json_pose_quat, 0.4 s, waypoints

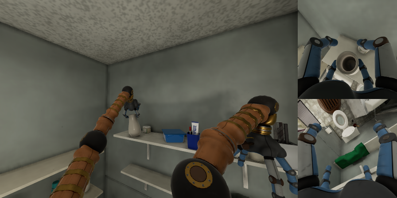R 682 -98 1873, 1 11 -99, 98 19 3, 195, tips 0 -110 179, 109 0 179, 0 109 179, -109 0 179. L 906 677 2089, 70 37 -61, 71 -42 56, 95, tips 0 54 179, 54 0 179, -1 -61 180, -57 5 179. Camera 111 46 2155, 87 50 6, 50 -87 0
{"right": {"position": [0.682, -0.098, 1.873], "rotation": [0.031, -0.636, -0.770, -0.048], "gripper": 0.195, "thumb": [0.000, -0.110, 0.179], "index": [0.109, 0.000, 0.179], "middle": [0.000, 0.109, 0.179], "ring": [-0.109, 0.000, 0.179]}, "left": {"position": [0.906, 0.677, 2.089], "rotation": [0.067, 0.720, 0.536, 0.435], "gripper": 0.095, "thumb": [0.000, 0.054, 0.179], "index": [0.054, 0.000, 0.179], "middle": [-0.001, -0.061, 0.180], "ring": [-0.057, 0.005, 0.179]}}

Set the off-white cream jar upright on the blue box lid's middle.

{"right": {"position": [0.683, -0.098, 1.873]}, "left": {"position": [0.907, 0.679, 2.082], "rotation": [0.063, 0.721, 0.535, 0.435], "gripper": 0.093, "thumb": [0.000, 0.063, 0.179], "index": [0.063, 0.000, 0.179], "middle": [-0.005, -0.054, 0.177], "ring": [-0.059, -0.008, 0.178]}}
